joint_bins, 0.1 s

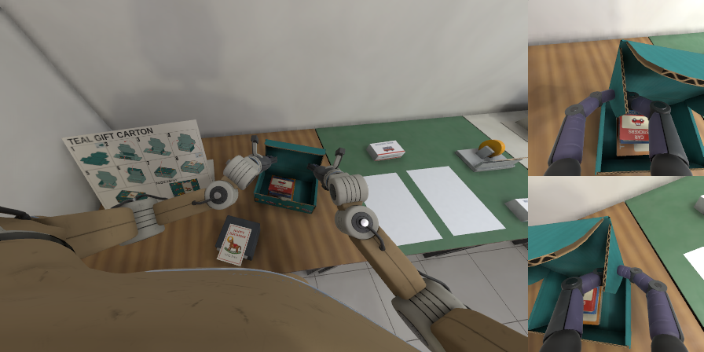R joints 20 6 -46 99 26 -64 117, 510 -81 153, 75 16 -64, 3 -98 -21, 0, tips 0 -7 142, 0 8 142. L joints 26 16 -59 101 33 -67 129, 509 118 153, 78 -8 -62, 5 -98 20, 0, tips 0 7 141, 0 -8 142. Torso joints 578. Base. Head 14 55. Camera 87 18 657, 55 14 -82, 24 -97 0

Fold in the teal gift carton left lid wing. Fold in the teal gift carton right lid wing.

131 133 124 128 122 129 122 0 128 129 128 128 128 128 131 131 125 128 122 128 121 0 128 128 128 128 129 128 128 128 128 128 128 128
